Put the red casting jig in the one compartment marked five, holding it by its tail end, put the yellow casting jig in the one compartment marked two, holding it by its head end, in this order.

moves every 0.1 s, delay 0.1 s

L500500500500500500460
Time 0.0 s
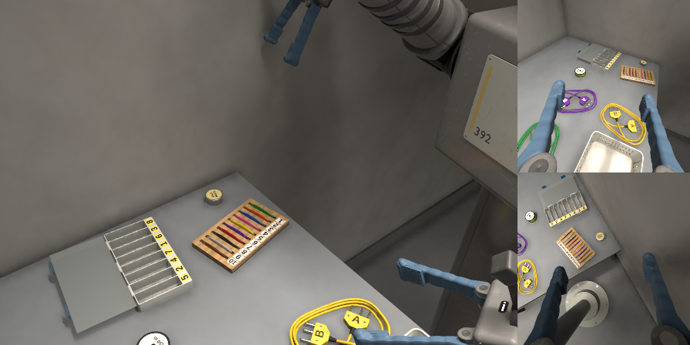C538 R509604491453587481471505596124e529537421 L538627345424541550556504583124e655644287

L492506501496500502460
L480515503489499506460
L472521505483499509460
L473523508481500511460
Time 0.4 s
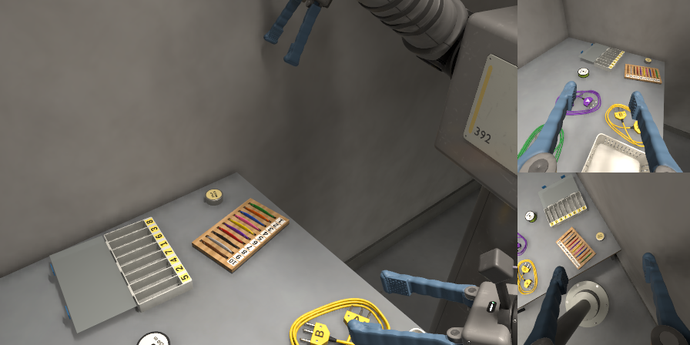C538 R509604491454587481471505596124e529537421 L533631345421542545555515582084e651645288

L478522510481502512460
L483520511482504513460
L488518512483506513460
L492516512485508514467
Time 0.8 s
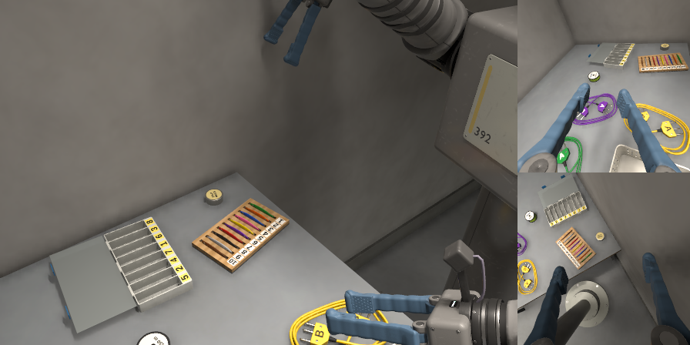C538 R509604491454587481471505596124e529537421 L526638349417539540554541573044e648649290

L497514513488510515500
L502512513492512516500
L508509512496514517500
L514505511501515516500
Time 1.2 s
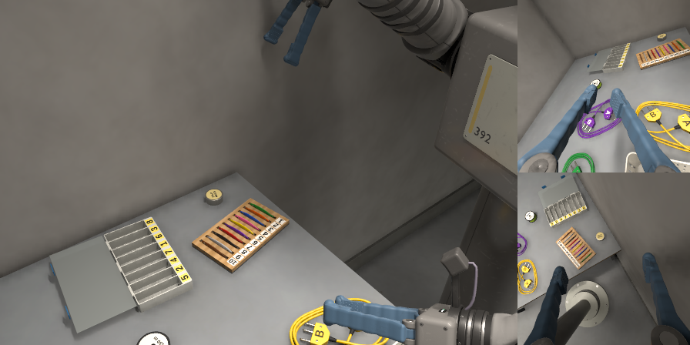C538 R509604491453587481471505596124e529537421 L526643354417529547554559560014e654648291

L517500507506514514500e521469480
L516495502509511511500e518474484
L513491499511508509500e516490497
L511484498515505508500e516511513
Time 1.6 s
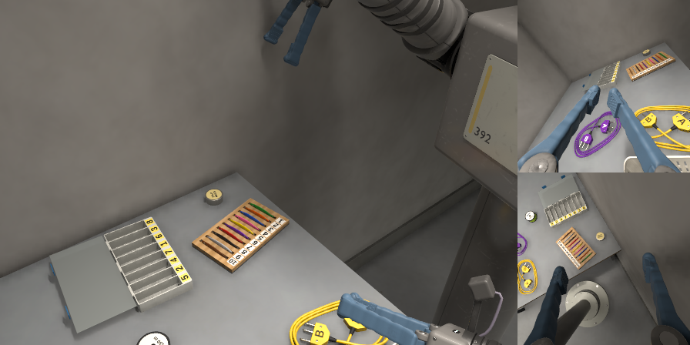C538 R509604491453587481471505596124e529536421 L532642356421512561554563557014e661640286

L509477497519503506500
L504473496522500503500
L497474496522498500500e505521520
L491480499521496496500e496510507
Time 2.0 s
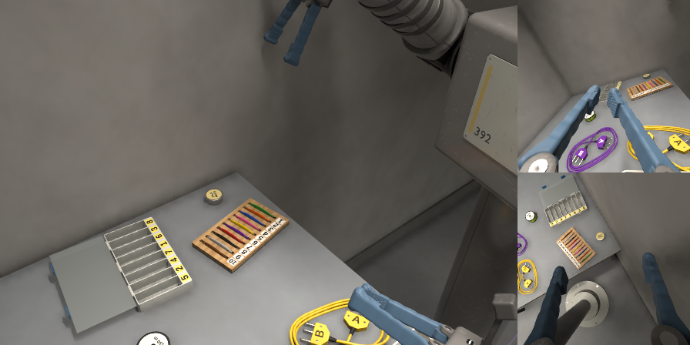C538 R509604491453586481471505596124e529536421 L534635355422496563552552568014e665646292

L486486502520495492500e489499495
L482493507518495488500
L480500512516496486500
L480506515514497485500
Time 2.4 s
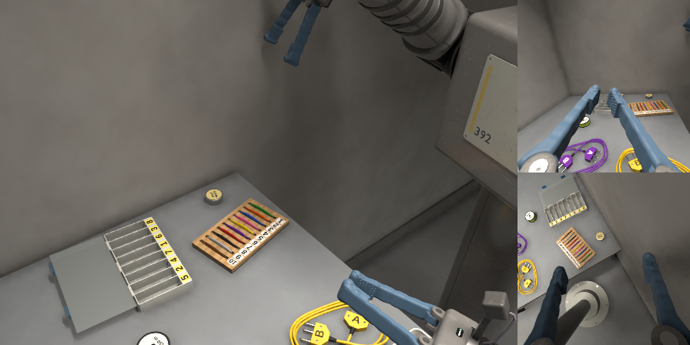C538 R509604491454587481471505596124e529537421 L527630356418490556552526581014e658644288

L481510517512498485500e455458464
L480515519510499484500
L476522524508501483500
L472527530506502481500e436475488
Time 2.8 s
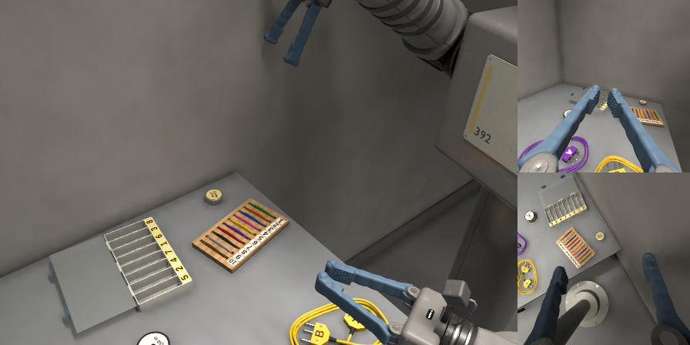C538 R509604491454587482471505596124e529537421 L520635364416498554554505584014e641631278

L468532537503503480500
L466535540500504481500
L464537541496504482500
L464537541494504484500
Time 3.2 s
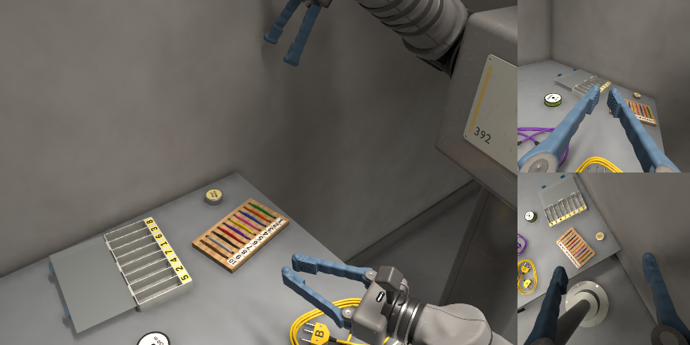C538 R509604491454587482471505596124e529537421 L508646377419514557557490582014e615625278

L464536542491504485500
L465536543489504486500
L466535544486504488500
L467534544484505489500
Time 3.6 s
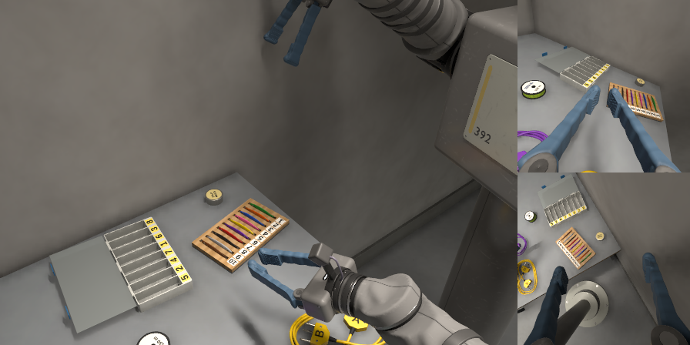C538 R509604491454587482471505596124e529537421 L496658390425531559559489580014e595618284

L469532546481506490500
L473527542482506492500
L483517528487504495500
L492508512
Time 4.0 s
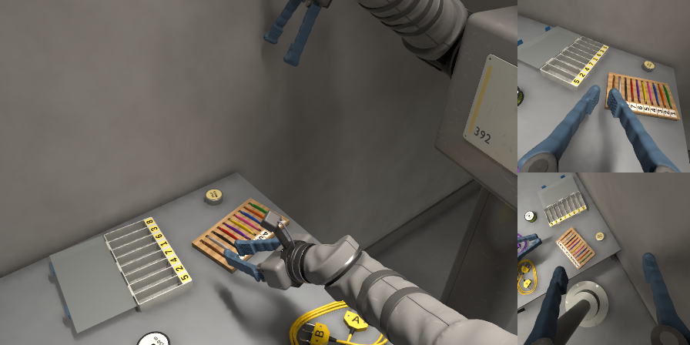C538 R509604491454587482472505596124e529537421 L485669406434551555564500577014e566600304

hold
hold
hold
L497503515502498498500
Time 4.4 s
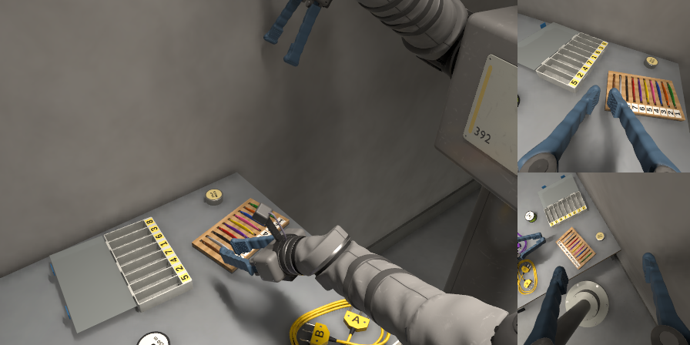C538 R509604491453587481471505596124e529537421 L485669407435553554564500577014e564598306

L494507530504497496500
L492510543506495494500
L491510544507495494500
L492510545507495494500
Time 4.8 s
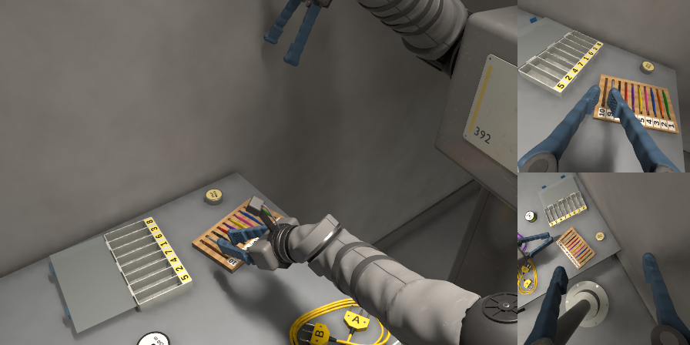C538 R509604491453587481471505596124e529537421 L482672419435553554560492579014e559603316

L491510545507495495500e489523537
L492511545506494495500e490524538
L491511543506494495500e492523539
L492516541505496496500e494523539
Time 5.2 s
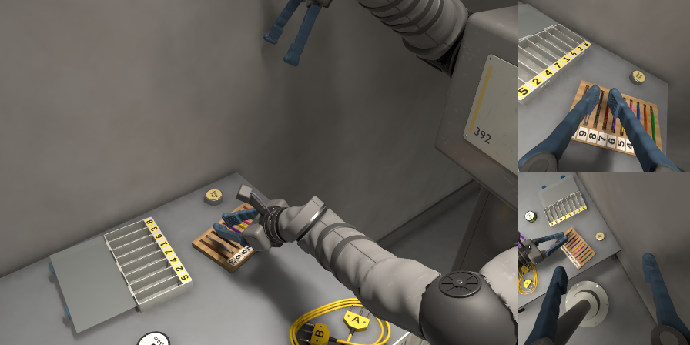C538 R509604491453587481471505596124e529537421 L479676433435553555555483582014e556608326

L493521536503497497500e497524537
L496521524e500521527
L498517512
L501511502
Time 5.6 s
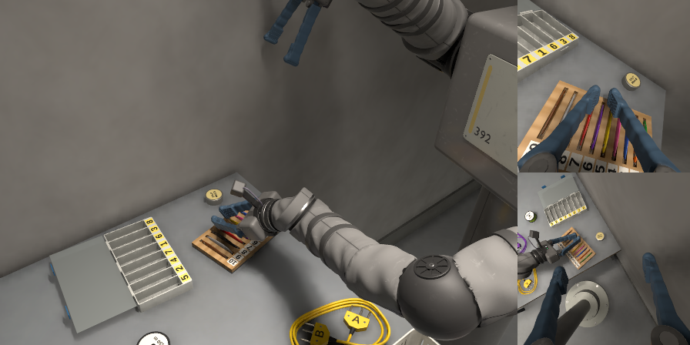C538 R509604491453587481471505596124e529537421 L477683444435554554552478583014e554617339

L504506497
L509503493
L512503489
L513502488
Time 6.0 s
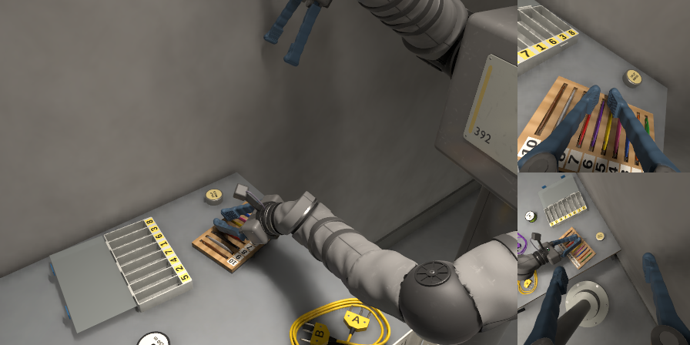C538 R509604491453587481471505596124e529537421 L479684443435553554552478583014e555619337

L513502489
L510502491
L507501494
L504494495
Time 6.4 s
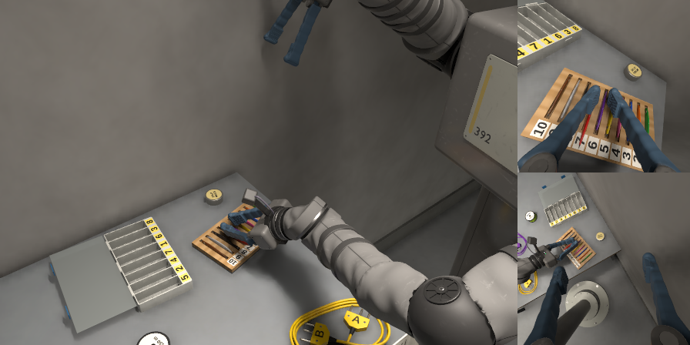C538 R509604491453587481471505596124e529536421 L482684440435553554552478583014e557620333

L505487495499501500500
L511486487496504504500
L517490478491508508500
L522496470488510511500
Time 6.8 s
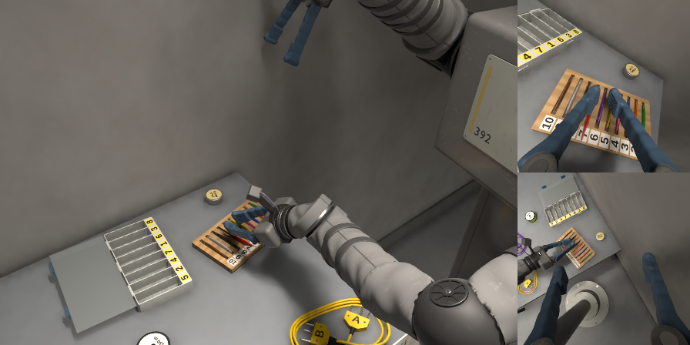C538 R509604491453587481471505596124e529536421 L485680437435553554554482582014e557617330

L523497471487511511500
L517499479491508507500
hold
hold
